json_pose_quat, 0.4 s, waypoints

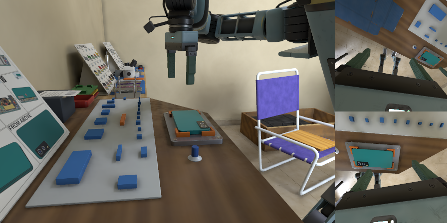R 404 -350 123, 0 0 -100, 4 -100 0, 110. L 500 73 284, 0 0 -100, 0 -100 0, 110. Base. Camera 669 261 226, -33 -90 -30, -94 35 -1
{"right": {"position": [0.404, -0.350, 0.123], "rotation": [0.001, 1.000, 0.020, 0.001], "gripper": 0.110}, "left": {"position": [0.500, 0.073, 0.284], "rotation": [0.000, 1.000, 0.000, 0.000], "gripper": 0.110}, "base": [0.000, 0.000, 0.000]}

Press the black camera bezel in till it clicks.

{"right": {"position": [0.405, -0.372, 0.131], "rotation": [0.000, 0.996, -0.090, 0.002]}}
